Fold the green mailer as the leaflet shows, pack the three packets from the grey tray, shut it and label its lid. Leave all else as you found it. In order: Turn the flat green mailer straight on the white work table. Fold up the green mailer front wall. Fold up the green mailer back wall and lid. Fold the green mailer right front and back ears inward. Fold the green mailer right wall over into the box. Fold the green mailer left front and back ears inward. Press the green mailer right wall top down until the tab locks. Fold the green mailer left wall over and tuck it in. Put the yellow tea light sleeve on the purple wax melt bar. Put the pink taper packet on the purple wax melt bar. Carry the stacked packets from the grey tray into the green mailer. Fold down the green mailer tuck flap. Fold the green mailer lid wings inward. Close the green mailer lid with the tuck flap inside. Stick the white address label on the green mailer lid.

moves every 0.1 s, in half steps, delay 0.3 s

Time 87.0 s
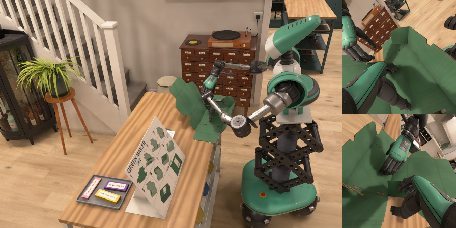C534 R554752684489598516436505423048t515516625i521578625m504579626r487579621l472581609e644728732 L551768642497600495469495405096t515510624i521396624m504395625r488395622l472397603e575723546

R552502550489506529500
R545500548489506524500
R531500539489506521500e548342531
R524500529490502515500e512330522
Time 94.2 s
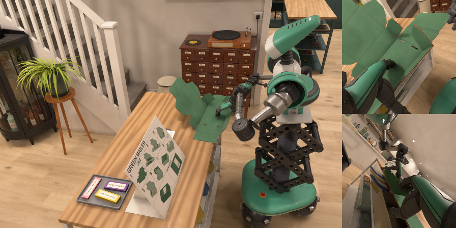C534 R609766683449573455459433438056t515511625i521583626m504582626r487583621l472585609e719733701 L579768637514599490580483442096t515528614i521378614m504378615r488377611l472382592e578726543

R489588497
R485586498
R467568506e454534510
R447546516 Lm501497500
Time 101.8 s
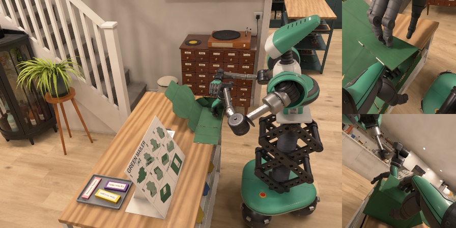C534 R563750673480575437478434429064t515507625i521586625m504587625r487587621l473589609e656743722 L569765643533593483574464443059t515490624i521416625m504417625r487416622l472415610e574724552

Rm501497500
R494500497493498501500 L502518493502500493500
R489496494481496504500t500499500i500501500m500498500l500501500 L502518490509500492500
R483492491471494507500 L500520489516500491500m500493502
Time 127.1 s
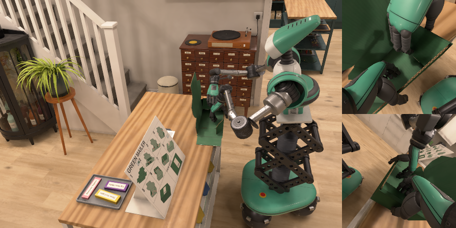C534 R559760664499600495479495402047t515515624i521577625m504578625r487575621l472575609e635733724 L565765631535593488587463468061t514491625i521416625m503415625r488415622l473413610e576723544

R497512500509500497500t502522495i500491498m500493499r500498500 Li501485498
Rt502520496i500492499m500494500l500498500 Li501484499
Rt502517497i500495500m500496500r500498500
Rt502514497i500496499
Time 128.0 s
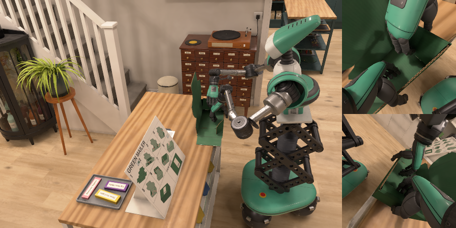C534 R559761664501600508480508402042t515518624i521574625m504575624r487572621l472572609e631731723 L565765631533594488588465467061t515490624i521415625m504414625r488415622l473413610e576723544

Rt501510499i500498500 L504510493508498526500m500501500
L504494493508498523500i500495500
L503454494505500514500i499506501m499501500
Rt500509499i499499500m499498500 L497416491i499513501e485468495
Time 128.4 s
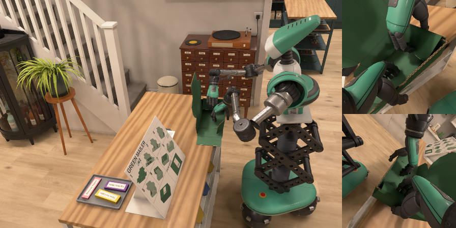C534 R559761664501600508480508402042t515517624i521574625m504576625r487572621l472572609e631731723 L566767630515599494592484466067t515491625i522404625m504413626r488415622l473413610e579724539

L487402480i499512501m500501500e483456488
L477412464500506500500t500499500i500502500m500502500r500501500l500501500e496452466
Rt500508499i500499500 L469436449500518503500i500503500
L464458441503530506500t500497500i500502500r500502500l500501500
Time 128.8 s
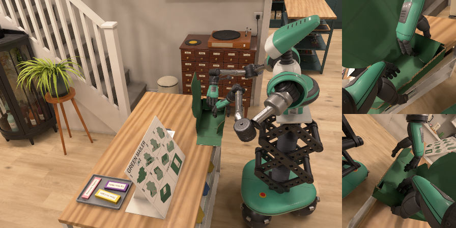C534 R559761664501600508480508402043t515517625i521574625m504576625r487571621l472572609e631731723 L566756629506600498594494466063t515490625i521411625m504415626r488415622l473413610e579722537

L464476441503536509500t500501500i500500499r500501500l500499500
L467488444504538510500t500498500i500504500m500503500r500502500l500502500
L469494447504538510500t500496499i500503500m500502499r500502500
L467496446504538510500t500501499i500501500r500501500l500501500
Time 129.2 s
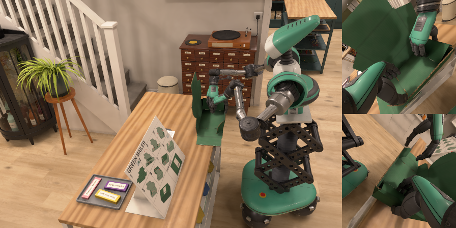C534 R559761664501600508480508402043t515517625i521574625m504576625r487571621l472572609e631731722 L560744618503600498588497453058t515489625i521415626m504416626r488416622l473415610e582713526

L465496445504538510500t500499500i500501500m500501500r500502500l499501499
L465498445505540512500t500493500i500505500m500503500r500502500l500502500
L461500446508538512500t500498500i500504500m500502500l500501500
L452506449510538510500t500495500i500503500m500502500
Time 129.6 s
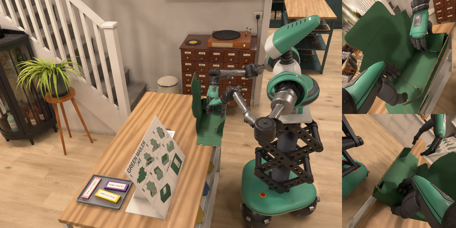C534 R559761664501600508480508402043t515517625i521574625m504576625r487571621l472572609e631731722 L554742609496600500574503433054t515487624i521417625m504418625r488418622l473416610e594703510

Rt500509499 L440514450512536510500t500502500i500499500m500500501
L430522451515534510500i500499500m500499500
L424526451518534511500m500499500
L423526452519534512500
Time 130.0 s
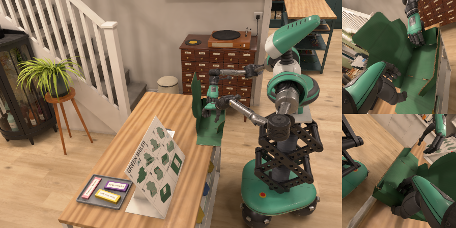C534 R559761664501600508480508402043t515517625i521574625m504576625r487571621l472572609e631731722 L545743597489599508550513415047t515483624i521421625m504421625r488420622l473418609e606694501

L423526452519534512500t500501500
L424528456519534512500
L423534467519534512500
L424542486519534512500e439566554
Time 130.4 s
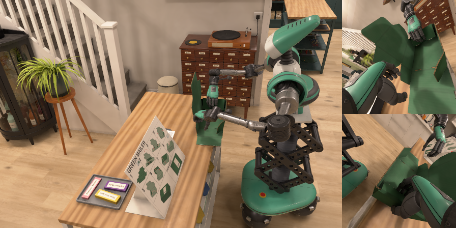C534 R559761664501600508480508402043t515517625i521574625m504576625r487571621l472572609e631731722 L530747588485596523528527408050t515485624i521420625m504420625r488420622l473418609e606695501

L430556516518532511500e429570574
L444558533514526509500
Rt499509499r501500500 L469540529507514504500
hold
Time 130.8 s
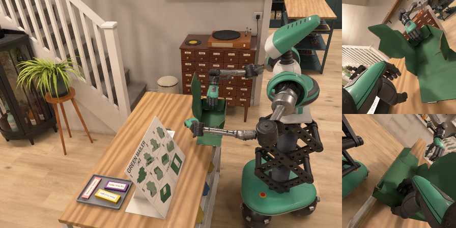C534 R559761664501600508480508402043t515517625i521574625m504576625r487571621l472572609e631731722 L515755583486590540503541409051t515486624i521420625m504420625r488420622l473418609e597706509

hold
hold
hold
hold
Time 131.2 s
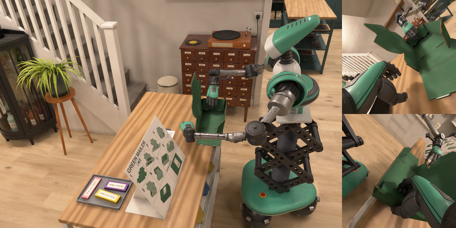C534 R559762664501600508480508402043t515517625i521574625m504576625r488572621l472572609e631731722 L509761588487588546494546411051t515486624i521420625m504420625r488420622l473418609e588715519

L500502500
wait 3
Le501510501
Le505524506
Le508534512
Le509536516
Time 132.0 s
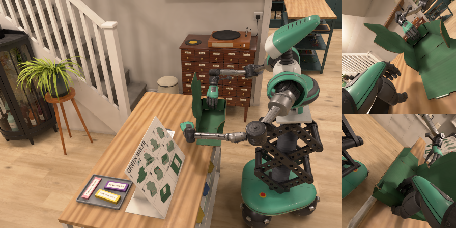C534 R559762664501600508480508402043t515517624i521574625m503576625r488572621l472572609e631731722 L509761588487588546494545411051t515486624i521420625m504420625r488420622l473418609e588715519

Le509538519
Le508542523
Le508542526
L500502503500502500500e507542529
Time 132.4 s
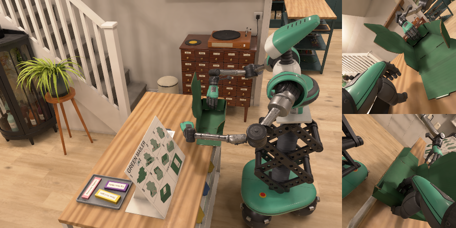C534 R559762664501600508480508402043t515517624i521574625m503576625r488572621l472572609e631731722 L509761588487588546494545411051t515486624i521420625m504420625r488420622l473418609e590720521

Le506540533
Rr499501500 Le506540536
Le504538540
L504504507e506534536
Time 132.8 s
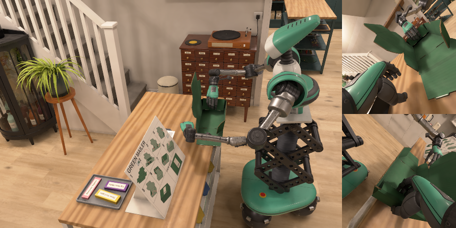C534 R559762664501600508480508402043t515517624i521574625m503576625r488572621l472572609e631731722 L509761588486588546494545411051t515486624i521420625m504420625r488420622l473418609e591729526

L513508523e512526522
L520510536
L524512543
L528512534500496503500
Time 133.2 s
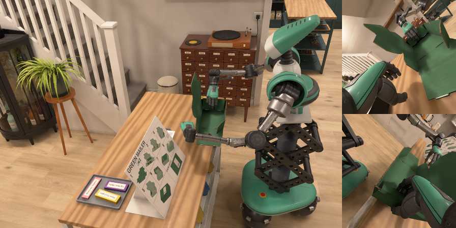C534 R559762664501600508480508402043t515517624i521574625m503576625r487573621l472572609e631731723 L510761588487588546494546411051t515486624i521420625m504420625r488420622l473418609e592736533

L542508510500490508500
L553500492499484514500
L560496491498478515500
L559496499498474515500i500501500
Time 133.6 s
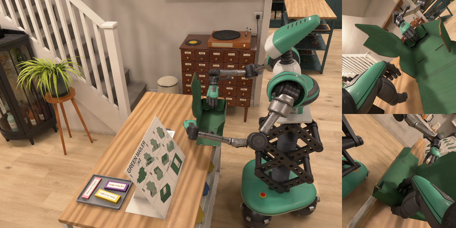C534 R559762664501600508480508402043t515517624i521574625m504576625r487573621l472572609e631731722 L514763596486588545494545411051t515486624i521420625m504420625r488420622l473418609e597740534

L559498505497470517500
L555494512492472518500
L550490522482478516500
L541484530474482513500i501500500
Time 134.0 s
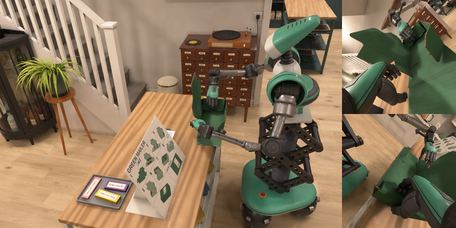C534 R559762664501600508480508402042t515517624i521574625m504576625r487573621l472572609e631731722 L525763594470586541503544410051t515486624i521420625m504420625r488420622l473418609e614745525

L534484537470486512500
L527482541468492510500
Rm501498500 L518478546467500506500
L508478550466504504500
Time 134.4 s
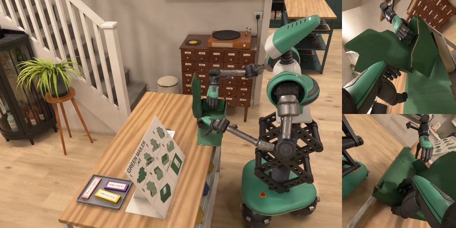C534 R559762664501600508480508402042t515517624i521574625m503576625r487573621l472572609e631731722 L535761597454585525515535407050t515486624i521421625m504420625r488420622l473418609e627744520

L501480554466504504500
L497484555471502507500
L489490556480496511500
L492500529494496508500
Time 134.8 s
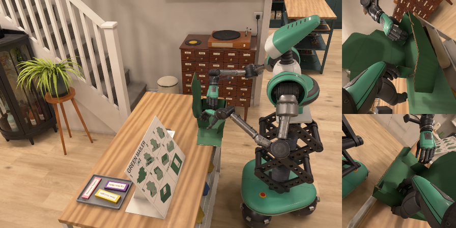C534 R559762664501600508480508402042t515517624i521574625m504576625r487573621l472572609e631731722 L539757605449586504515514402050t515486624i521421625m504421625r488420622l473418609e619744522

L502506470510502496500
L510508417526504487500e572472422
L509506396536500489500e596468416
L508506400536500491500e600468431
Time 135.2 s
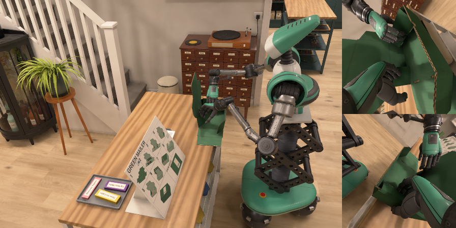C534 R559762664501600508479508402042t515518624i521574625m504576625r487573621l472572609e631731722 L537754614444583491517501401050t515486624i521421625m504421625r488420622l473418609e609746531

L513508411532506490500e585470451
R500506500501500499500 L521508426526514487500
L532510440521520481500
L536510450516526479500
